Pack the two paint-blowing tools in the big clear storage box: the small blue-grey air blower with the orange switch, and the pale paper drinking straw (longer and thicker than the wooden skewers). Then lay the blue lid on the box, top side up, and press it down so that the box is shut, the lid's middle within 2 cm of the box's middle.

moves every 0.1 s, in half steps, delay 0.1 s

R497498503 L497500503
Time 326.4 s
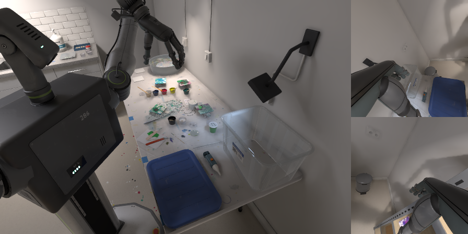C537 R448595243500600500591500458114t518487647i525624648m505625649r485625645l467623622e359575210 L485571432500600500409500541114t518513647i525376648m505376649r485375645l467377622e448540526

R499494501 L497496503
R499486501e501490499 L499486501e500486500
R497472500e499472501 L499472501e500470500
R496456501e499458501 L499456501e500456500
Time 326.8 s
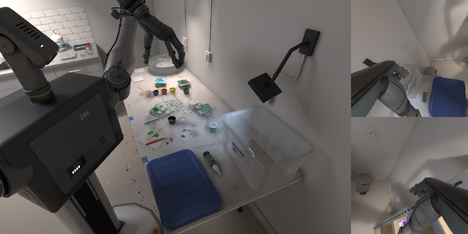C537 R448593243500600501591501458114t518487647i525624648m505625649r485625645l467623622e359575210 L485570432500600500409500542114t518513647i525376648m505376649r485375645l467377622e448539526

R497444503e508456497 L497444503e486444497
R497436503e513456496 L497436503e476436496
R499440501e511456497 L497442503e483440497
R497446500e506454497 L497448500e496448499
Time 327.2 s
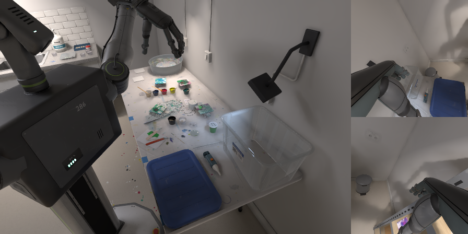C537 R448583243500600500591500458114t518487647i525624648m505625649r485625645l467623622e360567210 L485560432500600500409500541114t518513647i525376648m505376649r485375645l467377622e446530525

R499450501e501454499 L499450501e503450500
R497450503e500452500 L499450501e503450500
R497450503e501452499 L497450503e503450500
R497446503e503452500 L497448503e499448499
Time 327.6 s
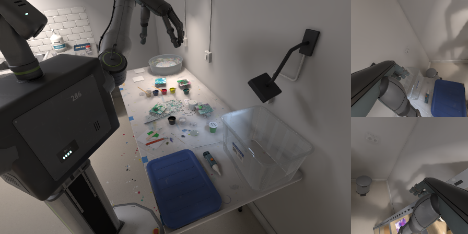C537 R448574243500600501591501458114t518487647i525624648m505625649r485625645l467623622e360558210 L485551432500600500409500542114t518513647i525376648m505376649r485375645l467377622e445520525

R497448503e501452499 L497448503e500450500
R499448501e503452500 L497450503e500450500
R497452500e500452500 L499452501e504452501
R499450501e501452499 L499452501e503450500
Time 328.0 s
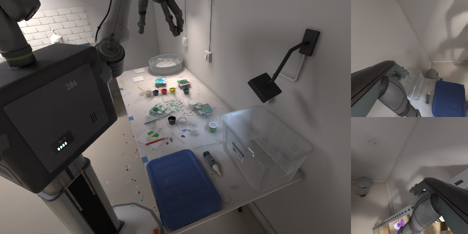C537 R448565243500600501591500458114t518487647i525624648m505625649r485625645l467623622e360549210 L485541432500600500409500541114t518513647i525376648m505376649r485375645l467377622e445511525

R497452503e500450500 L499452501e507452501
R497458503e493450501 L497458503e523460503
R497470503e492462503 L497472503e524474504
hold
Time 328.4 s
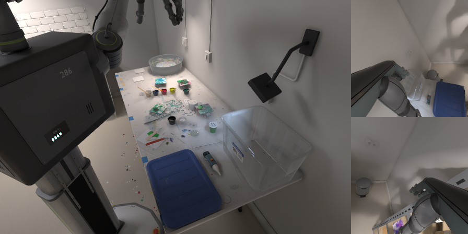C537 R448557243500600500591501458114t518487647i525624648m505625649r485625645l467623622e359539210 L485533432500600500409500541114t518513647i525376648m505376649r485375645l467377622e446503526

hold
R497498500
hold
hold
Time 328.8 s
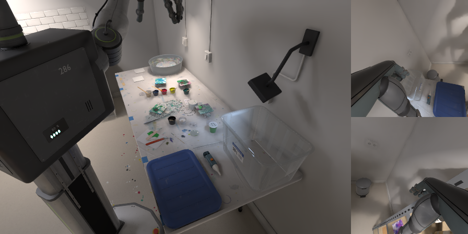C537 R448556243500600500591501458114t518487647i525624648m505625649r485625645l467623622e359537210 L485533432500600500409500541114t518513647i525376648m505376649r485375645l467377622e449501526

hold
L518512501500498503500t500498501i500502501m500502500r500502500l500502501
L542530500501494507500t500494501i500506501m500506500r500506500l500504502
L571554500501492513500t500491501i500509501m500509500r500509500l500506503
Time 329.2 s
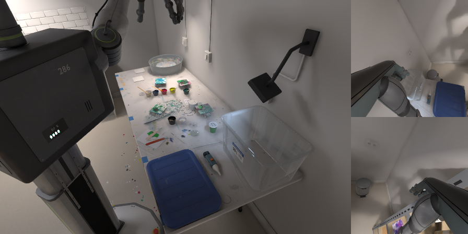C537 R448556243500600500591500458114t518487647i525624648m505625649r485625645l467623622e358536210 L487534432499600500409499541114t518511647i525378649m505377649r485376645l467378623e450501526

L586570498503490514500t500490500i500510500m500510500r500510500l500506503
L583574498501490513500t500490500i500509500m500511500r500510500e636566488
L571568500503490508500t500490500i500509500m500511500r500511500l500505502e586548490
L555562501500492506500t500490500i500510500m500511500r500511500l501506503e572548490
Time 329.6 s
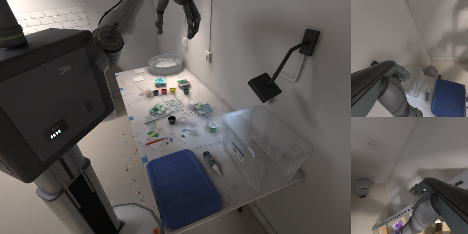C537 R449556243500600501591501458114t518487647i525624648m505625649r485625645l467622623e359537210 L501546431489599501407490535090t518498648i525390650m505390649r485389645l467385626e471509524

L548562503501492504500t500489500i500510500m500511500r500511500l501507503e534528497
L545566503500492503500t500489500i500510500m500511500r500510500l500508502e516514499
R494498500 L547568504500492503500t500490500i500510500m500506500r500505500l500509501e516520501
L548574505499490504500t500497500i500504500m500505500r500505500l500510500e514520500
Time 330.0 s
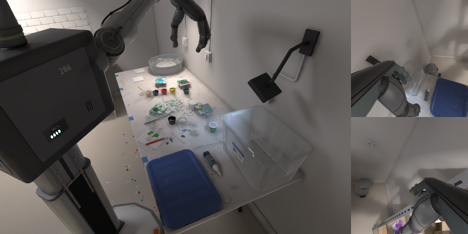C537 R448556243500600500591500458114t518487647i525624648m505625649r485625645l467623622e358536211 L511558431485599501406486531063t518485648i525403650m505404649r485403645l467395630e480515523

L548578508497490503500t500498500i500504500m500504500r500505500l500505500e514524503
L547582513499490501500t500502500m500501500l500505500
L544590513497490500500t500494499i500506499m500501499l500504500
L544600513497488500500t499500500i500501500m500501500l500501500
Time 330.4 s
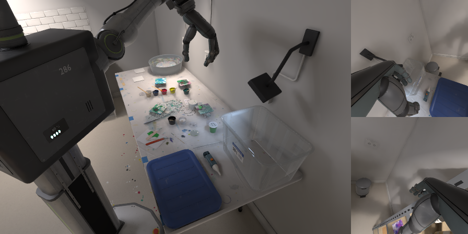C537 R449556243500600501591501458114t518487647i525624648m505625649r485625645l467623622e358537210 L520572432482598499405483525057t518483648i525409650m505407649r485408645l467404630e483520523

L541610513497486500500t500499500m500501500l500501500
L540620514496486499500t500500501i500498500
L535626515497484497500t500499500
L528626514497484494500
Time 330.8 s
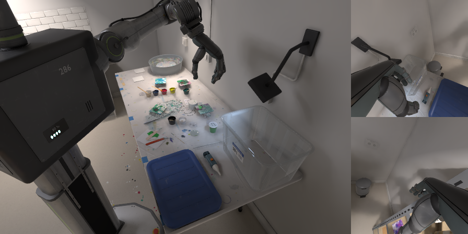C537 R448556243500600501591501458114t518487647i525624648m505625649r485625645l467623622e358536210 L528593433481598495403482518054t518481648i525409649m505408649r485408645l467405630e491543525

L520626511496484493500
L514628511497484492500
L509630511497484492500
L506630511499484490500
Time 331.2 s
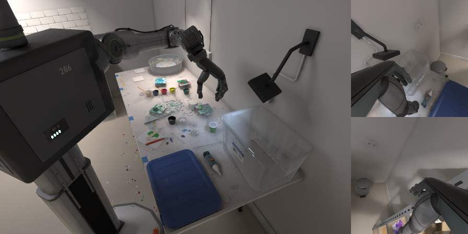C537 R448556244500600500591501458114t518487647i525624648m505625649r485625645l467623622e358536210 L532616435485598490401486509053t518480648i525409649m505408649r485408645l467406630e491574524

L503630511497482489500
L500630508497480489500
L497632508497480489500
L494632506499482487500
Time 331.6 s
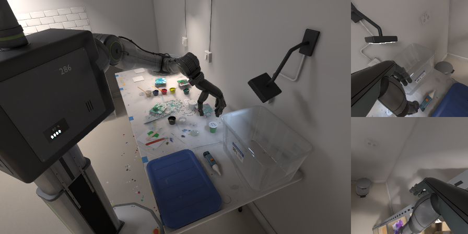C537 R448556244500600500591501458114t518487647i525624648m505625649r485625645l467623622e358536210 L534639436492599487400492498053t518480648i525409649m505408649r485408645l467406630e478608518

L494632506499482487500
L494632503500482489500
L494632503500480489500
L494632500500480489500
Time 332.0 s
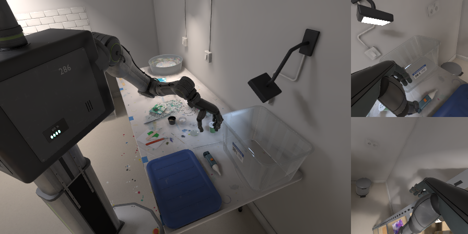C537 R448556243500600500591501458114t518487647i525624648m505625649r485625645l467623622e359536210 L534663437500599485401498487053t518480648i525409649m505408649r485408645l467406630e455635505

L494632500500480489500
L497632500503480489500
L497630500503480489500
L494626500501480490500
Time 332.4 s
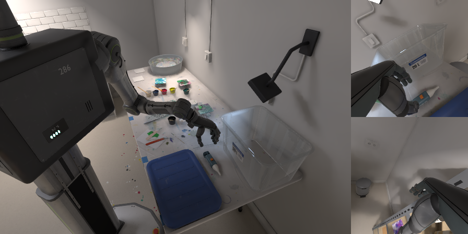C537 R448556243500600501591501458114t518487647i525624648m505625649r485625645l467623622e359537210 L534687437507599485403504475053t518480648i525409649m505408649r485408645l467406630e435651487

L493606499500484492500
L493580499500488492500
L494546500
L497520500
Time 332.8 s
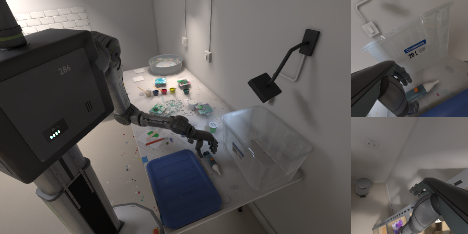C537 R448556243500600501591501458114t518487647i525624648m505625649r485625645l467623622e359537210 L533705436513598487406508466053t518480648i525409649m505408649r485408645l467406630e423656473

hold
hold
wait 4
L499498504
hold
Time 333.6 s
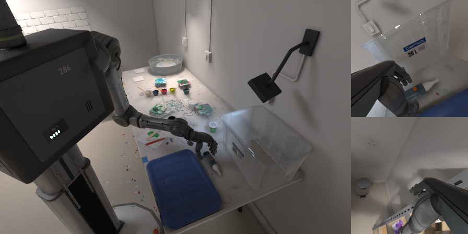C537 R448556243500600501591501458114t518487647i525624648m505625649r485625645l467623622e359537210 L533707436514598487407509466053t518480648i525409649m505408649r485408645l467406630e422657471

hold
hold
L514516506500498500500
L528534508
L535554510500498500500
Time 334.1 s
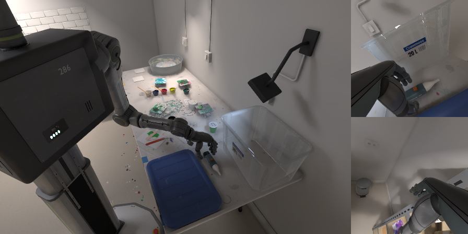C537 R448556243500600501591501458114t518487647i525624648m505625649r485625645l467623622e359537210 L533707436514598487407509465053t518480648i525409649m505408649r485408645l467406630e422657472

L528562508500498500500
L517562506
L504552504
L500532503
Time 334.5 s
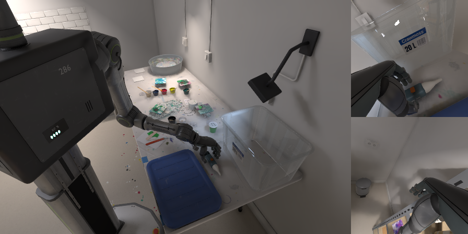C537 R448556243500600501591501458114t518487647i525624648m505625649r485625645l467623622e359537210 L539718437514598487407509464053t518480648i525409649m505408649r485408645l467406630e428658470

L499514501
L499502501
hold
hold
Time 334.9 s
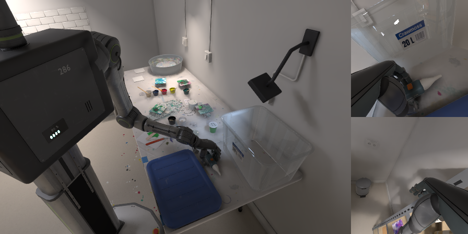C537 R448556243500600501591501458114t518487647i525624648m505625649r485625645l467623622e359537210 L539722438514598487407509464053t518480648i525409649m505408649r485408645l467406630e428658469

Lt500499500i500502500m500501500r500502500l500502500
Lt500495500i500505500m500505500r500505500l500505500
Lr500505500l500505500
Li500505500m500505500r500505500l500505500
Lt500496500i500505500m500505500r500505500l500505500
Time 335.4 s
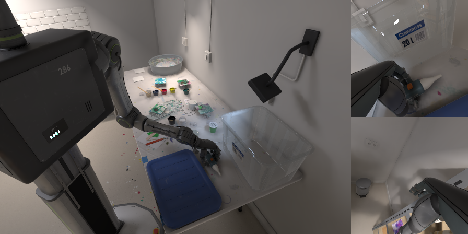C537 R448556243500600501591501458114t518487647i525624648m505625649r485625645l467623622e359537210 L539722438514598487407509464046t518477648i525413649m505412649r485412645l467410630e428658469

Lt500496500i500505500m500505500r500505500l500505500
Lt500496500i500505500m500505500r500505500l500505500
Lt500496500i500505500m500505500r500505500l500505500
Lt500495500i500505500m500505500r500505500l500505500
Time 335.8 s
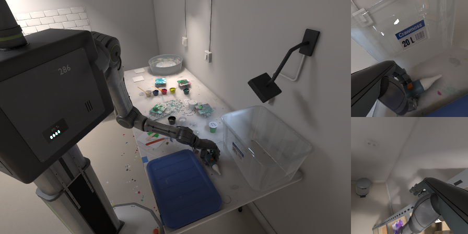C537 R448556243500600501591501458114t518487647i525624648m505625649r485625645l467623622e359537210 L539722438514598487407509464037t518473648i525419649m505418649r485418645l467416630e428658469

Lt499500500i501500500m500505500r500505500l500505500
Lt500498500i500501500m499500500r500501500l500505500
Lt501487497i500507498m500502499r500502499
Lt502475494i499512497m500504498r500503499
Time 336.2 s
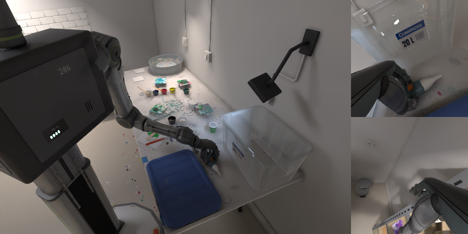C537 R448556243500600501591501458114t518487647i525624648m505625649r485625645l467623622e359537210 L539722438514598487407509464034t518473648i525421649m505422649r485423645l467422630e428658469

Lt502469490i499516495m501507497
L499498501l501502500
L497484500t501470491i499518495m500508498r500504499
L493468499
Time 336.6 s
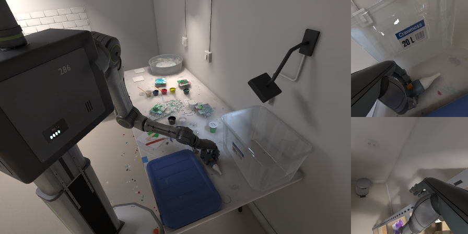C537 R448556243500600501591501458114t518487647i525624648m505625649r485625645l467623622e359537210 L539722438514598487407509464030t519470648i525421649m505422649r485423645l467424630e428658469

L489450497
L486442497m501508497l500502500
L487446499
L490458499
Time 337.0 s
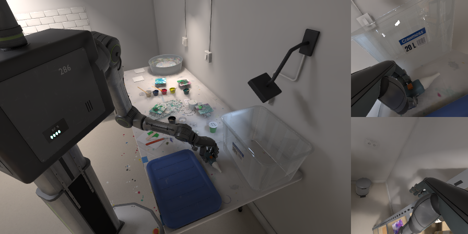C537 R448556243500600501591501458114t518487647i525624648m505625649r485625645l467623622e359537210 L537715437515598487407509464030t519470648i524422650m504423649r485424645l467425630e426658470

hold
L497490500
Lt499470490r501503499
hold
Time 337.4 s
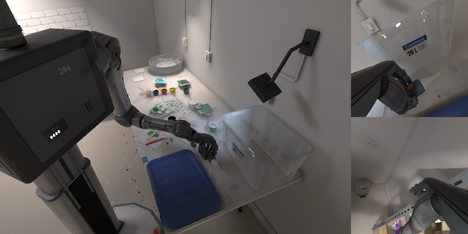C537 R448556243500600501591501458114t518487647i525624648m505625649r485625645l467623622e359537210 L536710437514598487407509464030t519470648i524422650m505423649r485424645l467425630e425657471

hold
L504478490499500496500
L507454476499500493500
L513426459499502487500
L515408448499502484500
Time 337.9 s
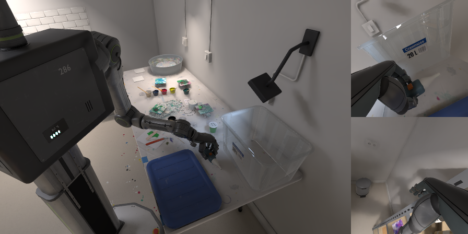C537 R448556243500600500591501458114t518487647i525624648m505625649r485625645l467623622e359537210 L537706435516598487407511464030t519470648i524422650m505423649r485424644l467425630e425658470

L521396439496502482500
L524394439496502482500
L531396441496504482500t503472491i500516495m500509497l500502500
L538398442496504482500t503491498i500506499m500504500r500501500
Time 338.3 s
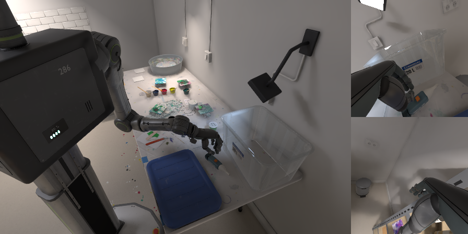C537 R448556243500600501591501458114t518487647i525624648m505625649r485625645l467623622e359537210 L541688424526595485408520465000t518447641i524435646m505429646r486426644l467426630e427660462

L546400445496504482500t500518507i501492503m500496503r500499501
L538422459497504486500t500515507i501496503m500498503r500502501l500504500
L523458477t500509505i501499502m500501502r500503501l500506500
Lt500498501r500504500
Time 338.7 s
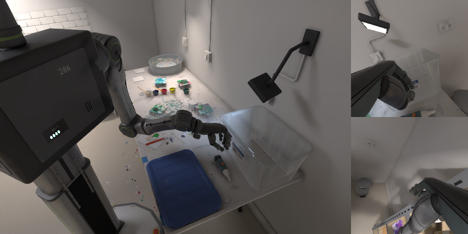C537 R448556243500600501591501458114t518487647i525624648m505625649r485625645l467623622e359537210 L549671414536592482410529467010t518457647i525430649m505429649r486427644l467429630e435662454

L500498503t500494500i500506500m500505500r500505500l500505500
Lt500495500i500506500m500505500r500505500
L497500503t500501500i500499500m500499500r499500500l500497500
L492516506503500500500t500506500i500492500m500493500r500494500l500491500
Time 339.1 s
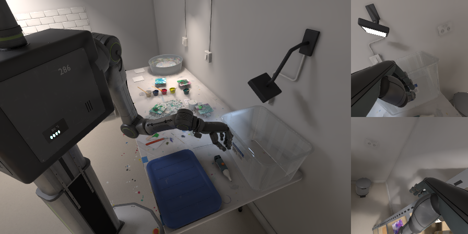C537 R448556243500600500591501458114t518487647i525624648m505625649r485625645l467623622e359536210 L550669413537591482410530467001t518454648i525435650m505434649r486433645l467435630e436662453

L483536511t500510500i500487500m500489500r500490500
L479556518506498500500t500511500i500488500m500489500r500490500l500489500
L477568526507498499500t500512500i500489500m500489500r500489500l500491500
L485576527508498500500t500512500i500490500m500489500r500489500l501489500
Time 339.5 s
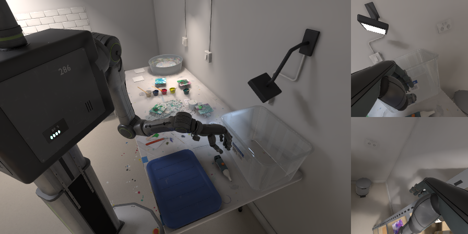C537 R448556243500600501591501458114t518487647i525624648m505625649r485625645l467623622e359536210 L548675414537592484410531468021t518463648i525424649m505425649r485424645l467425630e431662452

L490578530508500500500t500511500i500489500m500489500r500489500l501487500
L497578531508500500500t500508500l500489500
L500578534508500500500
L503578534508498500500
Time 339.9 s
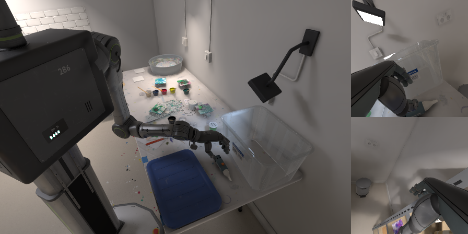C537 R448556243500600501591501458114t518487647i525624648m505625649r485625645l467623622e359537210 L546689419537592489411532469047t518477648i525411649m505411649r485411645l468410630e425662453

L502576533508500500500
L500568528507500501500
L500556525507500501500
L500536517
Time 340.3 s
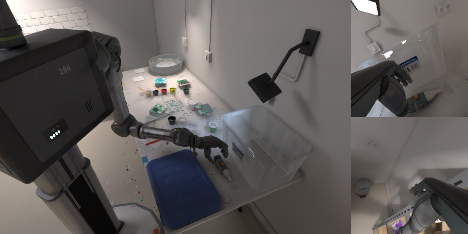C537 R448556243500600501591501458114t518487647i525624648m505625649r485625645l467623622e359537210 L546703425537593494411534471050t518478648i525410649m505410649r485410645l467408630e424661456

hold
hold
hold
L510516507
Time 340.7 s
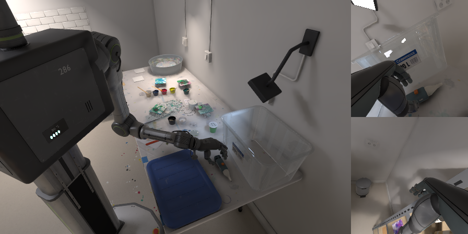C537 R448556243500600501591501458114t518487647i525624648m505625649r485625645l467623622e359537210 L547707427537593496410534471050t518478648i525410649m505410649r485410645l467408630e424661456

L520536511
L524550513
L520554511
L513550507
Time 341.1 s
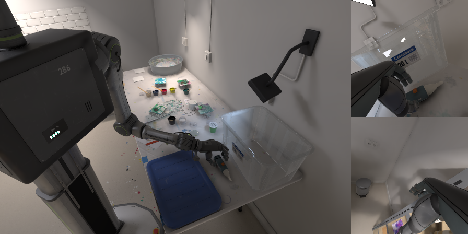C537 R448556243500600501591501458114t518487647i525624648m505625649r485625645l467623622e359537210 L549713428536593496410534471050t518478648i525410649m505410649r485410645l467408630e427661457

L506544506
L501526504
hold
L500508503
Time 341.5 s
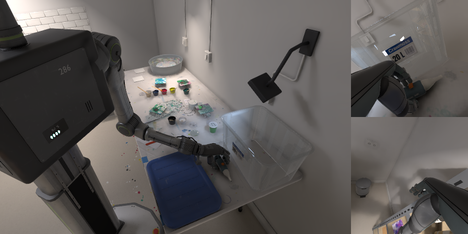C537 R448556243500600501591501458114t518487647i525624648m505625649r485625645l467623622e359537210 L551720429536593496410534471049t518477648i525410649m505410649r485410645l467408630e430661456

hold
Lt500503501
Lt500500501i500502500m500502500r500502500l500501500
Lt500496501i500506500m500505500r500505500l500504500
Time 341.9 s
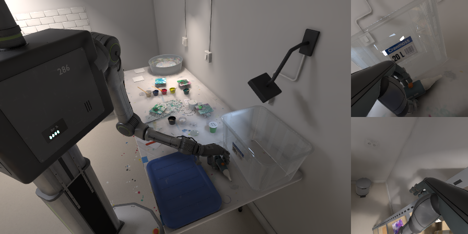C537 R448556243500600501591501458114t518487647i525624648m505625649r485625645l467623622e359537210 L551720429536593496410533471048t518476648i525410649m505410649r485410645l467408630e430661456

L499508504500500500500t500496500r500505500
L501506504t500497500i500505500m500505500r500505500l500504500
L501504504499500501500t500495499i500504499m500502500l500503500
Lt501488497i499507498m500503499r500505500l500506500
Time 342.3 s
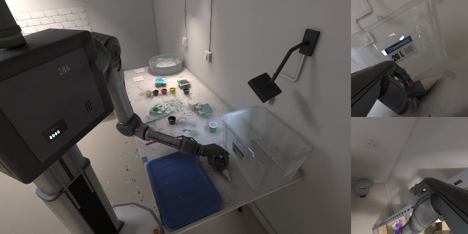C537 R448556243500600501591501458114t518487647i525624648m505625649r485625645l467623622e359537210 L551720429535593496410533471038t518471648i525416649m505415649r485415645l467412630e430662456

Lt501487497
L500502503500500500500t501489498r500502499l500504500
L499500501500500503500t500491498i500507499r500503499
Li500507499
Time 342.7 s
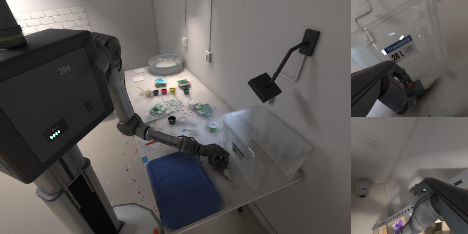C537 R448556243500600501591501458114t518487647i525624648m505625649r485625645l467623622e359537210 L551721429535594495410532471034t519468647i525417649m505417649r485417645l467418630e431661457

Lt499493499i500506499r500501500
L500500503499500501500t499494499i500505499
Lt499495499i500504499m500501500
L500500503500500503500t499496499
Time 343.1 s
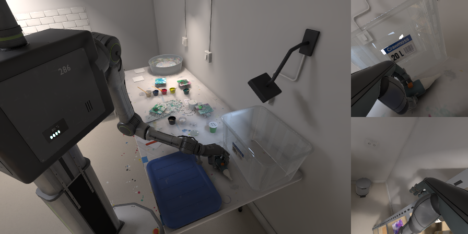C537 R448556243500600501591501458114t518487647i525624648m505625649r485625645l467623622e359537210 L551721429533594495409531471034t519469647i525417649m505417649r485417645l467418630e431661457

Lt499497500i500503500
hold
L499500504499500501500t499499500i500502500m500499500
hold
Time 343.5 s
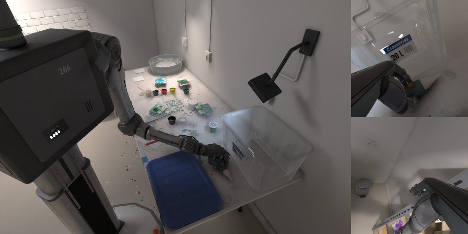C537 R448556243500600501591501458114t518487647i525624648m505625649r485625645l467623622e359537210 L551721429532595495409530471035t518469648i525416649m505417649r485417645l467418630e432661457

L500502503499502501500t498499499
L500502503500502503500t498500500i500501500
hold
L499500501500500503500t498498500i500503500m500501500
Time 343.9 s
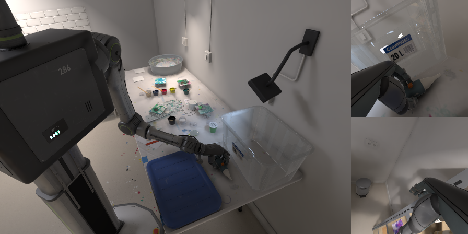C537 R448556243500600501591501458114t518487647i525624648m505625649r485625645l467623622e359537210 L551721429531595494408528471036t518470648i525416649m505416649r485417645l467418630e432661458

Li500503499
L499500501499500501500t499497499i500504499m500502500l500502500
L500500503499500501500t499498499i500502499
L500500503499500501500t500499500i500502500m500501500
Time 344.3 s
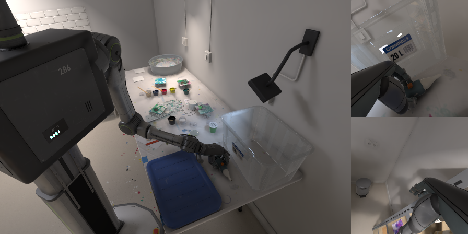C537 R448556243500600501591501458114t518487647i525624648m505625649r485625645l467623622e359537210 L551721429530595494408527471035t517470648i525417649m505417649r485417645l467418630e433661458

L500500503499500501500
L499500501500500503500t500497500
L499500501500500503500
Lt499498500
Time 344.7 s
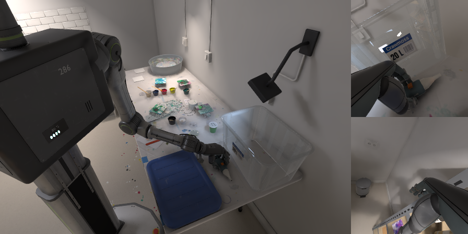C537 R448556243500600501591501458114t518487647i525624648m505625649r485625645l467623622e359537210 L551721429528596494408526471035t518470648i525417649m505417649r485418645l467420630e433661458

L500500503499500501500t499499500
Lt500499500i500501500
L500500503497502503500t500499500
hold
